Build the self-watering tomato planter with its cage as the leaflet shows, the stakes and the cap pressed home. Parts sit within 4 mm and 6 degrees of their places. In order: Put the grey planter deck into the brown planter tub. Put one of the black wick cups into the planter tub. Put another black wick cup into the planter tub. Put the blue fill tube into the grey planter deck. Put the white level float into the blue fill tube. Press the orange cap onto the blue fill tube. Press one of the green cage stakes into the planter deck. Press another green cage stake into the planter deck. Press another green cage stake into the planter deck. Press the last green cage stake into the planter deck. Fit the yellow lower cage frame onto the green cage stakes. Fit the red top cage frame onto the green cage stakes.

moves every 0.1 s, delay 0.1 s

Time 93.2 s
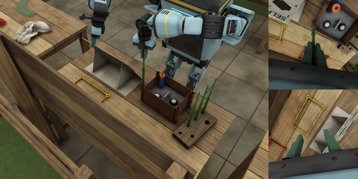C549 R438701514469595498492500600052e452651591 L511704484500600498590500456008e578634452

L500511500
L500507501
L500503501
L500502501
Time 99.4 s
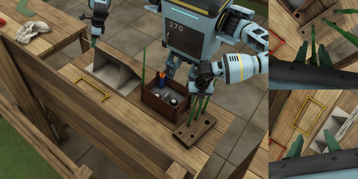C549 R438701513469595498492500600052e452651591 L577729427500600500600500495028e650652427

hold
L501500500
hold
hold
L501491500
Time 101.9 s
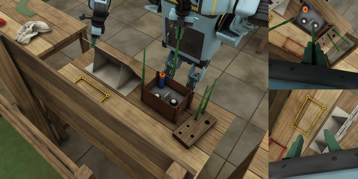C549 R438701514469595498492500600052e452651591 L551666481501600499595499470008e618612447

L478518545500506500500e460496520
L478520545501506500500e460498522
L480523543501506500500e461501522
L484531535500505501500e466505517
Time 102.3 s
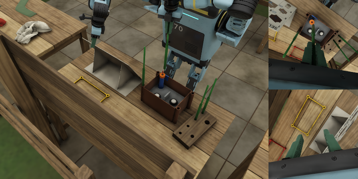C549 R438701513469595498492499600052e452651590 L541673501501600499592498461008e600609456

L489536525500503501500e472508512
L494533512e481508507
L498524504501501500500
L500511500
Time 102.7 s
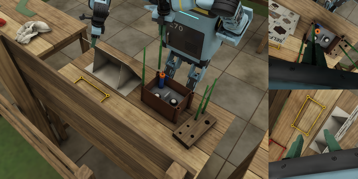C549 R438702514470595498492499600052e452651590 L536687512501600498590498457008e588612462

hold
L500500500
hold
L500501500
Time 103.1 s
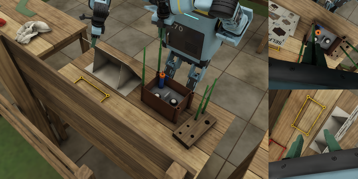C549 R438701513469595498492500600052e452651591 L536690512501600499590499456008e587613461

L501508501500500501500
L501515502
L501518501
L500518500e494504501
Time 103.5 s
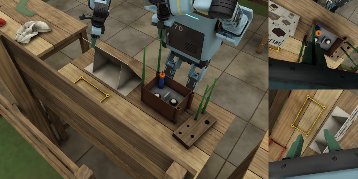C549 R438701513469595498492500600052e452651591 L536694512500600499590500456008e586614461

L500521500e493504502
L500522501e492505502
L501519500
L500513500
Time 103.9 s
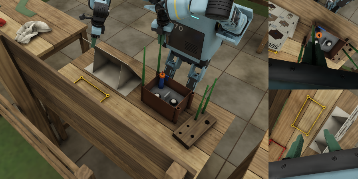C549 R438701513470595498492500600052e452651591 L536702512500600499590499456008e582616462

L500511500
L500514501
L500515501
L500514501
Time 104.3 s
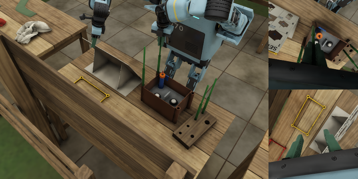C549 R439701513469595498492500600052e452651590 L536704512500600499590500457008e581618462

L501510500
L501506500
L500505501
L500505501
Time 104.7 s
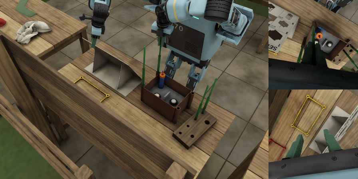C549 R438702513470595498492499600052e452651590 L536704512500600499590500457008e582618461

hold
hold
L499500500500500500500
hold
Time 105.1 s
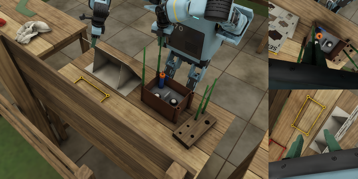C549 R438701513469595498492500600052e452651591 L536704512500600499590500457008e582618461

hold
hold
L500500500
hold
hold
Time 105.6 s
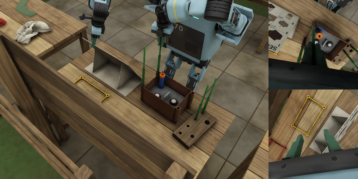C549 R438701513469595498492500600052e452651591 L536704512500600499590500457008e582618461

hold
L500500500500500500516
hold
hold
hold
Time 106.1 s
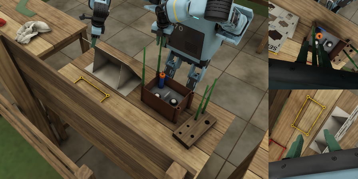C549 R438701513469595498492500600052e452651591 L536704512500600499590500457023e582618461

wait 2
L500493500499500500506
L500484501
L499469500
L499458499e516487499
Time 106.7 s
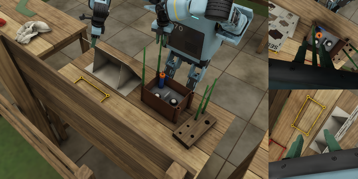C549 R438701513469595498492500600052e452651591 L536701512500600499590500457030e583617461

L500460496e516487500
L500471491e514492497
L499491477500502500500e512504485
L498509463500503499500e512511478
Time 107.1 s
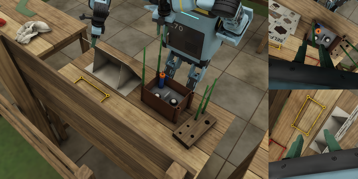C549 R438701514469595498492500600052e452651591 L536686511499600499590500457030e589612460

L499518452500503499500
L499520448500503500500
L499519448500503500500
L499520447500503500500e516519477
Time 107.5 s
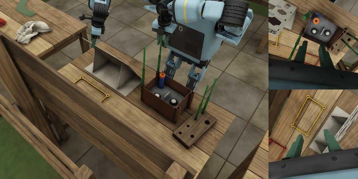C549 R438702513470595498492499600052e452651591 L535690495500600499588499453030e595619449

L499521448500504500500e516518480
L498520448500504500500e516520480
L498519449500503500500e514519483
L499520452500502500500
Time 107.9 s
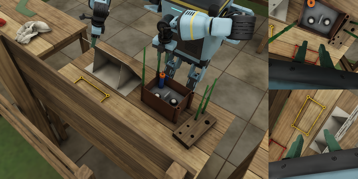C549 R438701513469595498492500600052e452650591 L535699469500600500585500448030e603627439

L499513464499502500500
L500509476
L499504489499501500500
hold
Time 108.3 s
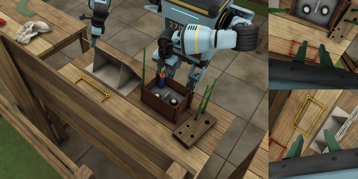C549 R438701513469595498492500600052e452651591 L535706453500600500584500445030e606634434

hold
hold
B500500501
B500500508
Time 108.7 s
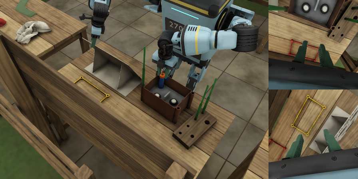C549 R438701513469595498492500600052e452651591 L534706452500600499583499445030e606635434

B500499520
B500499535
B500499549
B500499560
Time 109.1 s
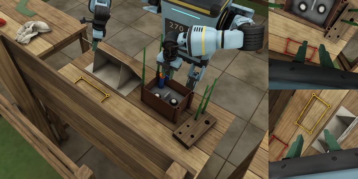C549 R441702503470595496484500599052e450651583 L542706449500600499587499451030e612634436

L501500499 B500498567
B499498572
B499498574
B500498571
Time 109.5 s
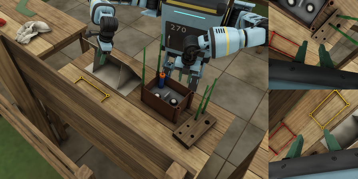C549 R454702475471595490464499593052e446651556 L563706443500600499596499470030e634635444

B500498566
B500498557
B500499547
B500499535
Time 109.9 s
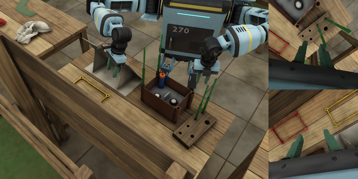C549 R470702452474595484447499585052e447651529 L584706441500600499599500489030e654635456

B500499520
hold
hold
hold
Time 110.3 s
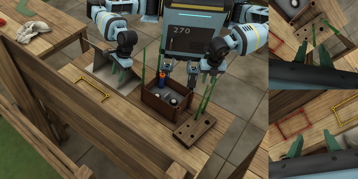C549 R475701446475595483443499582052e449651519 L589706441500600499600500494030e661635462

hold
hold
L501506499
L502514498
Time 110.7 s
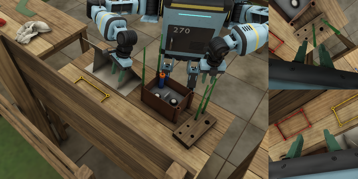C549 R475701446475595483443500582052e448651520 L589706441500600499600499494030e660635461

L503526496
L504534495501500501500
L503538496e498518493
L502535497e496514495
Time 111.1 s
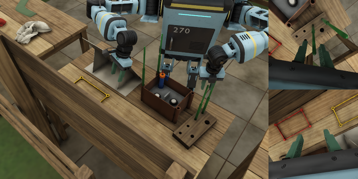C549 R475702446475595483443500582052e448651520 L591718439500600500600500494030e661640459

L500527499
L500518500
L500510501
hold
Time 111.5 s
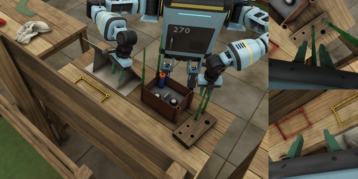C549 R475702446475595483443500582052e448651520 L591728439500600500600500494030e659646457

L500500500500501500500
hold
hold
L501499499500500500470
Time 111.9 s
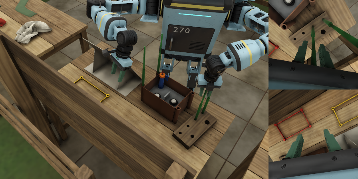C549 R475701446475595483443500582052e449651520 L591729439500600500600500493030e659646457

hold
hold
hold
hold
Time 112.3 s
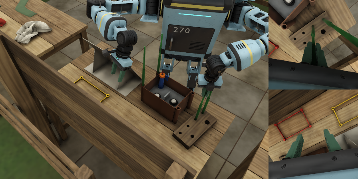C549 R475702446475595483443500582052e449651520 L591729439500600500600500493008e659646457

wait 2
L500492500
L500483499
L500470499
L500460499e502479507
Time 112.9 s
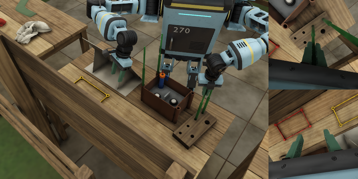C549 R475702446475595483443500582052e449651520 L591726439500600500600500493008e660645458

L496453500499499499500e499476508
L490452501500498499500e493476508
L482453500500498500500e486478507
L476457500500497500500e480482505
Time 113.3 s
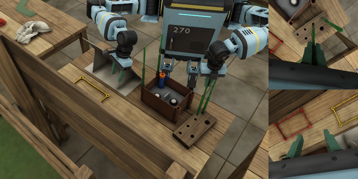C549 R475701446475595483443500582052e448651520 L589706439500600500600500494008e660635461

L468464502500496499500e470486503
L461472502500495499500e462490502
L456484502500495500500e457494502
L457497502500495500500e458501501
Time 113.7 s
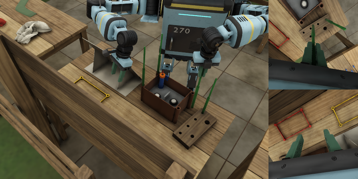C549 R475702446475595483443499582052e448651520 L579692439501600500600499499008e647629463

L468505502499496500500e468503501
L479505501
L490504501500499500500
hold
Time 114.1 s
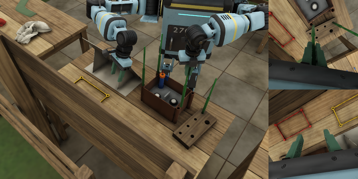C549 R475701446475595483443500582052e448651520 L562690440501600500600499505008e633630463

hold
hold
L499500500500500501500
L498502499500500502500
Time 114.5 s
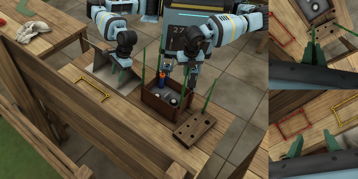C549 R475701446475595483443500582052e448651520 L561691440501600500600499506008e632630463

L499505499
L500507500
L500508500
L500509500
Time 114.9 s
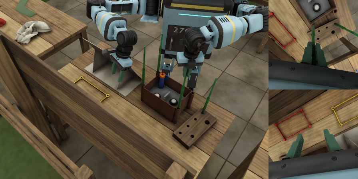C549 R475702446475595483443500582052e448651520 L560693440500600500600500506008e633631462

L500510500
L500512500
L500516500e500505498
L500520501e499505498
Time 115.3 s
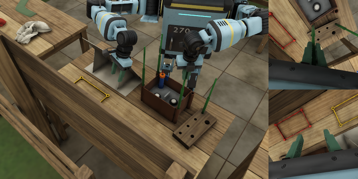C549 R475701446475595483443500582052e448651520 L560698439500600500600500506008e633633461

L499517501
L500513500
L500510500
L500511500
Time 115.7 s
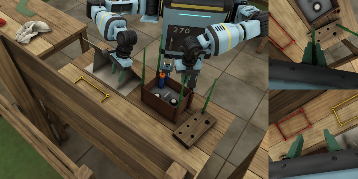C549 R475701446475595483443500582052e448651520 L560704440500600500600500506008e632636460

L500512500
hold
L500506500
L500502500
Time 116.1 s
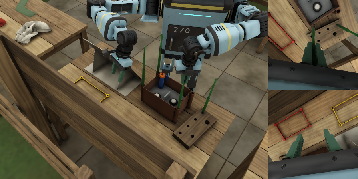C549 R475702447475595483443499582052e448651520 L560704440500600500600500506008e632636460

L500501500
hold
hold
hold
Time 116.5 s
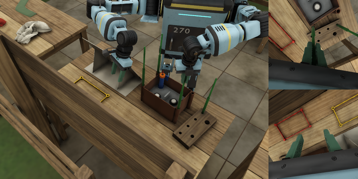C549 R475701446475595483443500582052e448651520 L560704440500600500600500506008e632636460

L500501500500500500516
hold
hold
hold
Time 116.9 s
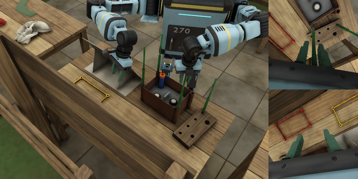C549 R475701446475595483443500582052e448651520 L560704440500600500600500506024e632636460

hold
hold
L500492499500500500506
L500483499
L500470499e501485507
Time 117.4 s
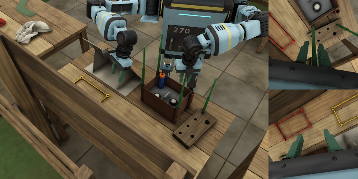C549 R475701446475595483443500582052e448651520 L560702439500600500600500506024e632636460

L501461500e501481509
L502458501e501483508
L505463501e505486507
L517473504500498500500e517485506
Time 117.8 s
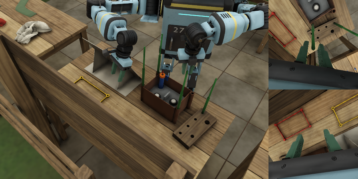C549 R475702446475595483443500582052e448651520 L561686440500600500600500506030e633629463

L532483507500497500500e533486505
L543492510501496500500e543490504
L548496511500496500500e548492506
L548506511500495500500e547497506
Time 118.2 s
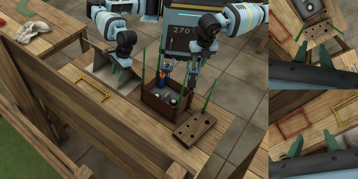C549 R475701446475595483443500582052e448651520 L575679443499600500599501511030e645623466

L546517511501495499500e546504505
L542525511501496499500e541509504
L539531510500497500500e537510505
L529536507500498500500
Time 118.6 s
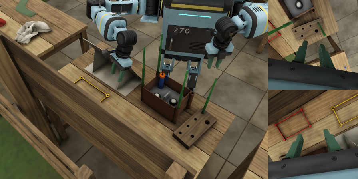C549 R475701446475595483443500582052e448651520 L594687449500600500599500517030e665624468

L520538505
L510532503500499500500
L503521501
L501510500
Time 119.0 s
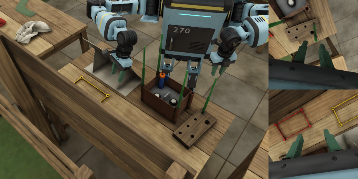C549 R475702446475595483443500582052e448651520 L602702450499600500598501519030e674630468

L500503500
hold
hold
hold
L501508500
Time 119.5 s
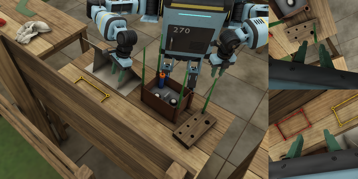C549 R475701446475595483443500582052e448651520 L602703450499600500598501519030e674632467

L502517501e498505497
L503529501e497508495
L503537501500500499500
L503542501
